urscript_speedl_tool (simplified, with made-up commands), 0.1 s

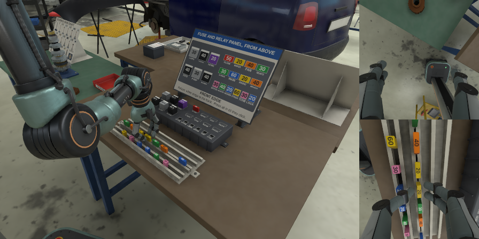R -111 539 641, 7 99 7, 67 -10 73, 19, tips 0 -19 145, 12 17 146, -12 17 147. L -729 358 994, 0 100 0, 96 0 -29, 126, tips 0 75 145, 12 -74 147, -12 -74 147. Base. Camera 1442, 1 59 81, 100 -1 0

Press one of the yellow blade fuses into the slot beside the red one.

right: speedl(in_tool([0.003, 0.003, 0.008, 0.00, 0.00, 0.00]), a=5)
right: rq_move(217)
right: set_thumb([0.000, 0.000, 0.000])
right: set_index([0.000, 0.000, 0.000])
right: set_middle([0.000, 0.000, 0.000])
left: speedl(in_tool([0.000, 0.000, 0.000, 0.00, 0.00, 0.00]), a=5)
left: rq_move(0)
left: set_thumb([0.000, 0.000, 0.000])
left: set_index([0.000, 0.000, 0.000])
left: set_middle([0.000, 0.000, 0.000])
set_base([0.000, 0.000, 0.00])
